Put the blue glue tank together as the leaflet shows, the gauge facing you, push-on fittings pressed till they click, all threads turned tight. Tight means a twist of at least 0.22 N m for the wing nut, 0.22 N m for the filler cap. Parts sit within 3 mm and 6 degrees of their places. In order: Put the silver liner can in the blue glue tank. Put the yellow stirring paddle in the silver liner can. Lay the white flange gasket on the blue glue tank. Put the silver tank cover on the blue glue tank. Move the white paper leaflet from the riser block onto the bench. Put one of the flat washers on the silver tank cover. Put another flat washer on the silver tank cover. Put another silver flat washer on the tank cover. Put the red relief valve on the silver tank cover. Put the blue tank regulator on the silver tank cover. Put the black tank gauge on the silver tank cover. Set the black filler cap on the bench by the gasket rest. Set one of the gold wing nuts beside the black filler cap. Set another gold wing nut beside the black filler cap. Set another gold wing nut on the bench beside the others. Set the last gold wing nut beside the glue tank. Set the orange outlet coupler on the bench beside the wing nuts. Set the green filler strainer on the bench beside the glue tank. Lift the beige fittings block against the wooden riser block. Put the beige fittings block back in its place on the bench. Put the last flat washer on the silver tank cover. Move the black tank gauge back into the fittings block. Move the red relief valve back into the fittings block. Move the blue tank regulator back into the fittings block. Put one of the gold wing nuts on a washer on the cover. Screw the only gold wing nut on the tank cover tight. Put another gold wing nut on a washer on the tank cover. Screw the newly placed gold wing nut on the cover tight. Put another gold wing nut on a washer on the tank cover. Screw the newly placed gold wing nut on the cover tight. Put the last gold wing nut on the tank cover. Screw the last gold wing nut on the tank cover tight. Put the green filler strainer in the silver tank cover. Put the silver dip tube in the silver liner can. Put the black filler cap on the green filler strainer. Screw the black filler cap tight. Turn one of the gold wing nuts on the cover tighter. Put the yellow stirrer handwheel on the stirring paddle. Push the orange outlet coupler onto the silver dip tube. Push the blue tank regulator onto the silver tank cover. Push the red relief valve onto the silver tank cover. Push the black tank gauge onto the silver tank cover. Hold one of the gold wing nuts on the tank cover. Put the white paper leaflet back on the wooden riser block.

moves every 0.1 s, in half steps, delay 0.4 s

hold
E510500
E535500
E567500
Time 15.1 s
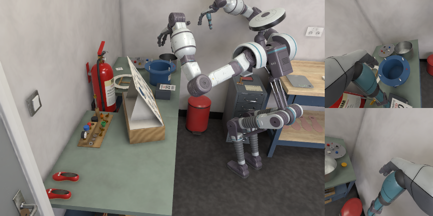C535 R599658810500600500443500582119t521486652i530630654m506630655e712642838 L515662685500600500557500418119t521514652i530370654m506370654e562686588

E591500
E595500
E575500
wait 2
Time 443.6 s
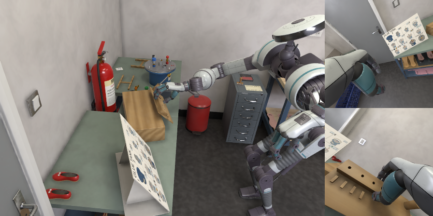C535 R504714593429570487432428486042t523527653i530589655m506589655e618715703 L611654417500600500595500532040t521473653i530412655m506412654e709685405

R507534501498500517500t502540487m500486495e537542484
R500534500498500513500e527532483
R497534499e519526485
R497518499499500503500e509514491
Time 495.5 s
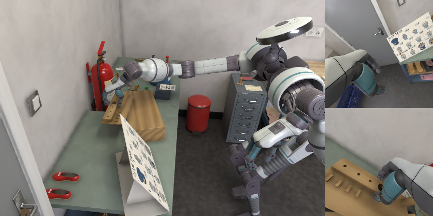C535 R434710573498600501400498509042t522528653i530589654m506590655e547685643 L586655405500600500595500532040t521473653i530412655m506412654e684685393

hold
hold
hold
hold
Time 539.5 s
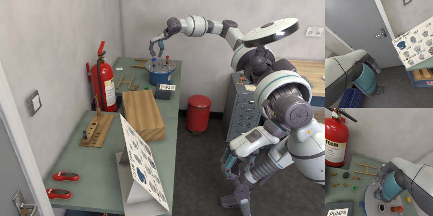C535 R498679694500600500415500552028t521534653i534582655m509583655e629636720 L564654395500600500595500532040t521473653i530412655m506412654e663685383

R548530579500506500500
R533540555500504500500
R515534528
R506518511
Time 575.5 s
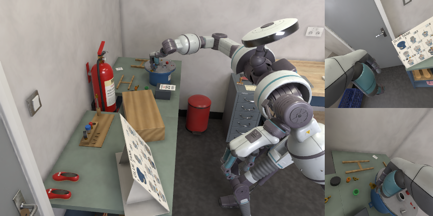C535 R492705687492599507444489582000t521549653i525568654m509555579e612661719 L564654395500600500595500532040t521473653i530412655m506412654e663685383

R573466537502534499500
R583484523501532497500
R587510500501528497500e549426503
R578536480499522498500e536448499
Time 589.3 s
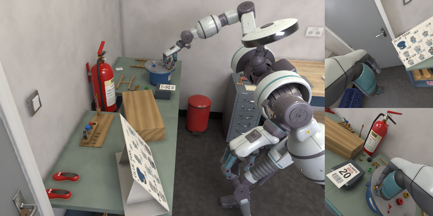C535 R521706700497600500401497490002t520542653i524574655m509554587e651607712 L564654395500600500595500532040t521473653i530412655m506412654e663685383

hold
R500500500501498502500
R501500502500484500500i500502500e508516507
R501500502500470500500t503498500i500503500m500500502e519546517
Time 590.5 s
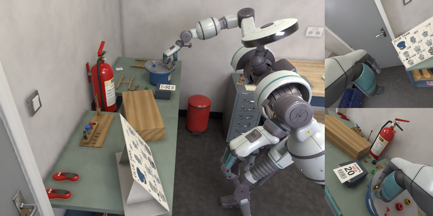C535 R521706700496600499406496465009t521538653i523579655m509554592e654617715 L564654395500600500595500532040t521473653i530412655m506412654e663685383

R497492499498484501500
R497498499500486500500
R498502501500494500500
hold
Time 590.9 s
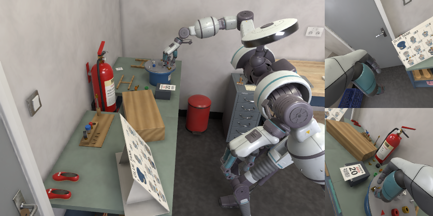C535 R521702700497600499412497453009t521538653i523579655m509554592e654622717 L564654395500600500595500532040t521473653i530412655m506412654e663685383

hold
hold
R500500500
hold
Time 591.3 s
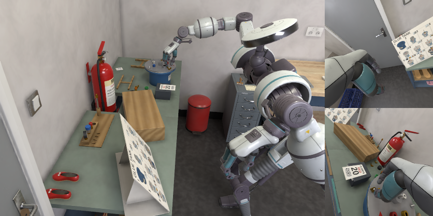C535 R520701700496600498416496447009t521538653i523579655m509554592e653625718 L564654395500600500595500532040t521473653i530412655m506412654e663685383

R501502502
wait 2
Rt501499500
R500510500t500502500i500497500
R500522500499500498500t501506499i501494499m500500499
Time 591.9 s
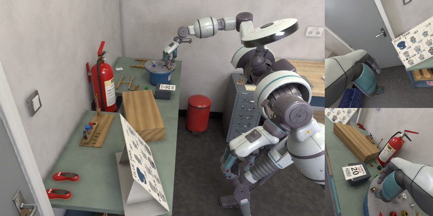C535 R520701700496600498415496447009t521538653i523579655m509554592e653625717 L564654395500600500595500532040t521473653i530412655m506412654e663685383

R500528500t500500501i500500501m500500501
R498524501i500501500
R500514500t501509498i502490497m500500499
Rt500501500i500499500m499500500
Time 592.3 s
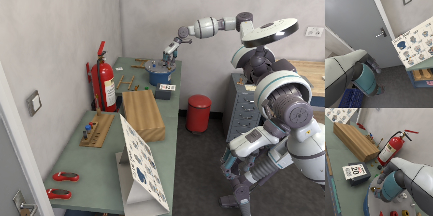C535 R521702700497600498415496447008t521538653i523578655m509554592e653625718 L564654395500600500595500532040t521473653i530412655m506412654e663685383

Rt500506499i500495499m500500499
R500500500t499496501i499504501m500500501
hold
Ri499504501
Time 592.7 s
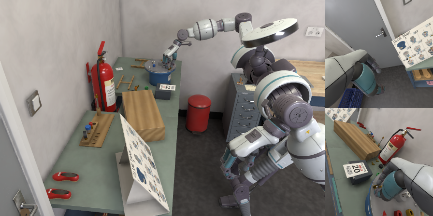C535 R521707700497600498415497447005t521540653i524575654m509554593e651626718 L564654395500600500595500532040t521473653i530412655m506412654e663685383

R500500500500504500500
R500500500500524500500i500501500
R500500500500546500500i500499500
R502498499500556500500t501500500
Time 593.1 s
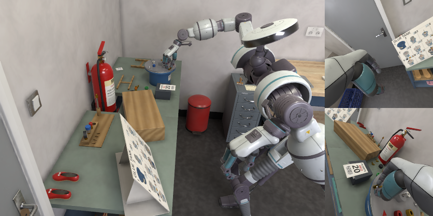C535 R521706700497600498415496447005t521540653i524576655m509554593e652626718 L564654395500600500595500532040t521473653i530412655m506412654e663685383

R503498496501556502500
R501498497501550502500
R500500496501544502500e476414470
R500500496500540500500e481442478
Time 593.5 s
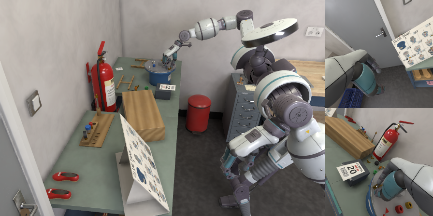C535 R520707700497600498408497461006t521539653i524577655m509554593e653621717 L564654395500600500595500532040t521473653i530412655m506412654e663685383

R501500497500542500500t500501500e492476490
R502500499498546501500
R502500499500550500500
R499500498500554500500t504502500i500499499
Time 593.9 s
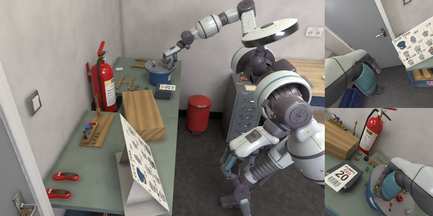C535 R521707700497600500400497496006t522539653i524576655m509554593e650603711 L564654395500600500595500532040t521473653i530412655m506412654e663685383

R499500498501560502500
R500500500503562501500t505502500
R500500500502564499500t507502500
R499500498502564499500i500498500
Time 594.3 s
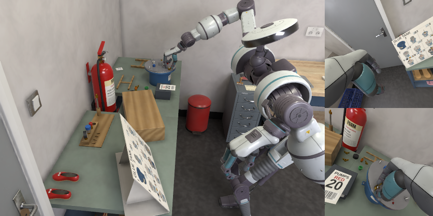C535 R521706700497600500405497532007t518539653i524577655m509554593e650602710 L564654395500600500595500532040t521473653i530412655m506412654e663685383

R499500498502564499500t508503500
R499500498502564499500i499497500
R500502500501564497500t511504500
R502502499501564497500t514505500
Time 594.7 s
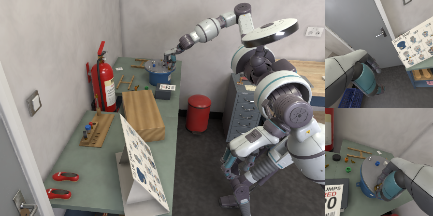C535 R521706700497600502427497568007t518539653i524577655m509554593e646609714 L564654395500600500595500532040t521473653i530412655m506412654e663685383

R502502499501562497500t516506500i498498499
R504502498501548497500t518506499
R504502498501534497500t520507499
R504502500501526497500t522507499i498497499
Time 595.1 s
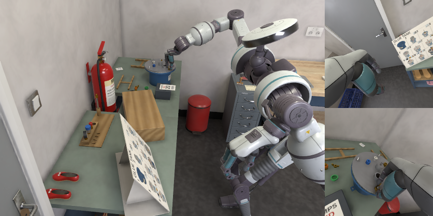C535 R520706700498600503462496592008t513538653i525577655m509554593e636621718 L564654395500600500595500532040t521473653i530412655m506412654e663685383

R502498499500498500500t524508499
Rt524509498
Rt526509498i498497499
Rt525510497
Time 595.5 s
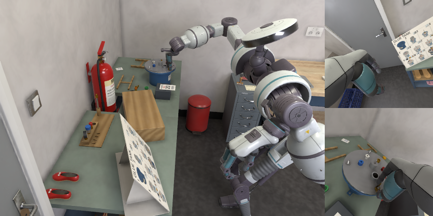C535 R520706700499600504488496599008t513538653i525577655m509554593e627635720 L564654395500600500595500532040t521473653i530412655m506412654e663685383

Rt526510497i497496498
Rt527510497i497498498
R500498500500488500500t529509497i497499498
R502498499500464500500t530509497i497500499
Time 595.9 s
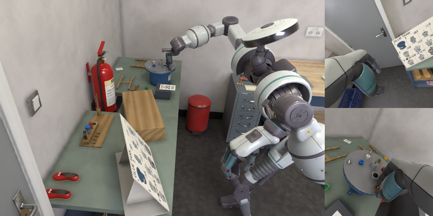C535 R521706699498600504483496599008t515538653i524577655m509554593e628633720 L565654395500600500595500532040t521473653i530412655m506412654e663685383

R500496500500450500500t529509496
R497494499500448500500
R496490500498454501500t517507498i497501500
R492482498498464501500t501505499i500498499m500500499
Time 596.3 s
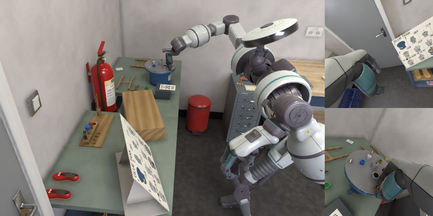C535 R521706700498600504479496598008t517537653i524577654m509554593e630631720 L564654395500600500595500532040t521473653i530412655m506412654e663685383

R491460496497478504500t495508498i501494498m500500496
R489442492499490503500t494515496i502488497
R479440486498494501500t498520494i503484495m500500496
R465458474500490500500m500500496
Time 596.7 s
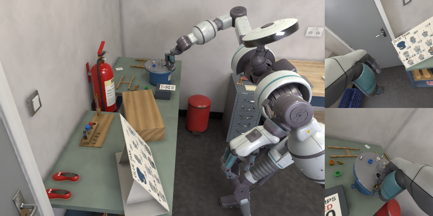C535 R522706700498600503443496582009t529537653i523578654m509554593e639615716 L564654395500600500595500532040t521473653i530412655m506412654e663685383

R443486458500482500500t498489503i498511503m500500504
R426512447501476502500t498491503i498509503
R421532443501470502500t500503500i500497500m500500503
R425542446502466504500t499496501i499503501m500500502
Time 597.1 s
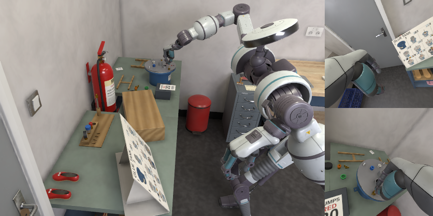C535 R519697698496600503436496577000t523550650i525567651m509555589e643611714 L564654395500600500595500532040t521473653i530412655m506412654e663685383

R435544451502462504500t500503500i500499500m499500500
R442542457500462504500t499493502i499506502m500500501
R446542459500462504500
R446544459500462504500
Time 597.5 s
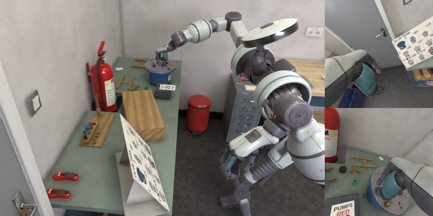C535 R504698687496600503423495563000t522547652i525571653m509554592e632625719 L564654395500600500595500532040t521473653i530412655m506412654e663685383

R446548459500462504500
R443550458500462504500
R439554456500462504500
R434560454500464504500e447604479
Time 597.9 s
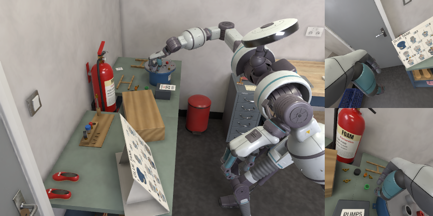C535 R491707678493600502409493541003t521542653i524575655m509554593e623642720 L564654395500600500595500532040t521473653i530412655m506412654e663685383

R433568452499468503500e444598473
R437570455499474503500e447590470
R454568466499482503500
R473558480500488504500
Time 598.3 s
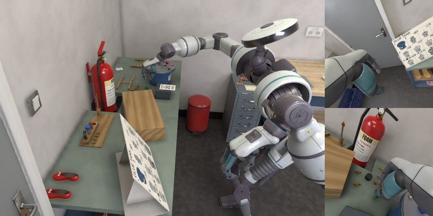C535 R479717669491600500401491515004t521541653i524576655m509554593e615661719 L564654395500600500595500532040t521473653i530412655m506412654e663685383

R492538493
R501516497501498502500
hold
R500498500
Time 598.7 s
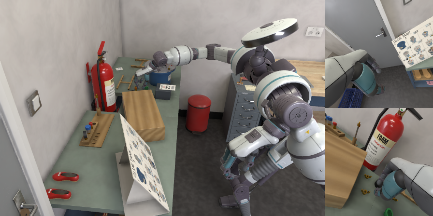C535 R468731661490600498400490498004t521541653i524576655m509554593e604680713 L564654395500600500595500532040t521473653i530412655m506412654e663685383

hold
hold
hold
R498498501
hold
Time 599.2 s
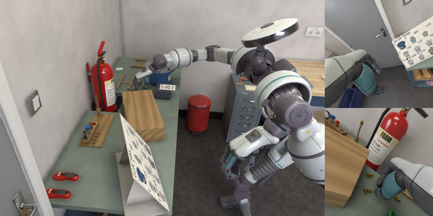C535 R467735660489599498401489496004t521541653i524576655m509554593e603683712 L564654395500600500595500532040t521473653i530412655m506412654e663685383

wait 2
R508516493500496500500
R512532489498492501500
R510540490
R504536495
